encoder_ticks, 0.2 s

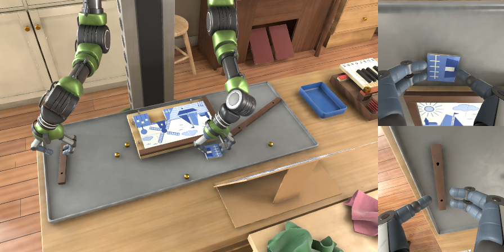R joints 24 15 83 -36 -87 -107, 509 -477 830, 0 3 -100, 15 99 3, 30, tips 0 -24 129, 12 23 130, -12 23 131. L joints -11 32 48 40 -79 88, 627 41 779, 0 1 -100, -10 -99 -1, 50, tips 0 34 131, 12 -33 132, -12 -33 132. Torso joints 657. Base. Camera 1275 -333 1704, -63 26 -73, 35 94 4
2320,2217,2996,1633,1057,830,30,0,-24,129,12,23,130,-12,23,131,1920,2414,2591,2508,1153,3045,50,0,34,131,12,-33,132,-12,-33,132,657,0,0,2048

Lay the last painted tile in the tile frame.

2320,2217,2996,1633,1057,829,30,0,-24,129,12,23,130,-12,23,130,1920,2418,2571,2511,1167,3033,48,0,32,130,12,-31,131,-12,-31,131,657,0,0,2048
